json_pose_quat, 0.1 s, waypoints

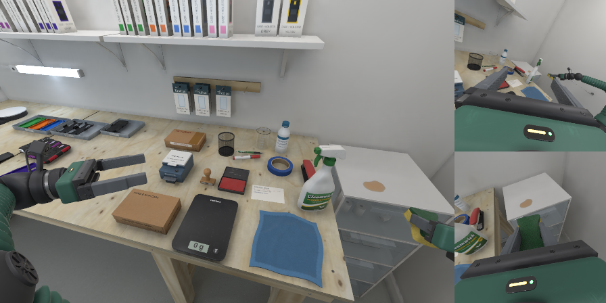R 589 -335 1038, 82 0 -58, 0 -100 0, 45. L 346 362 1186, 73 -68 -7, -65 -72 25, 110. Base. Head 23 36. Camera 111 34 1488, 74 32 -59, 40 -92 0
{"right": {"position": [0.589, -0.335, 1.038], "rotation": [0.001, -0.887, -0.001, -0.461], "gripper": 0.045}, "left": {"position": [0.346, 0.362, 1.186], "rotation": [0.330, 0.709, -0.181, 0.596], "gripper": 0.110}, "base": [0.000, 0.000, 0.000], "head": [0.408, 0.634]}

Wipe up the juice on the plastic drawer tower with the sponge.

{"right": {"rotation": [0.003, -0.887, -0.005, -0.462], "gripper": 0.043}, "left": {"position": [0.346, 0.361, 1.186]}, "base": [0.035, -0.095, 0.020]}
